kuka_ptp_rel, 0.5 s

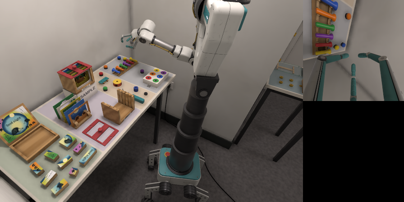R joints -11 22 16 117 -4 -65 42, 492 -594 992, 63 -48 -61, 41 -46 79, 36, tips 0 -25 200, 21 12 199, -21 12 200. Torso joints 514. Base. Camera 180 680 1595, 5 -74 -68, -99 -11 4

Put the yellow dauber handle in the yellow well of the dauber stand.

PTP_REL {A1 12.87, A2 -1.92, A3 6.84, A4 -12.31, A5 4.86, A6 -17.47, A7 13.95}
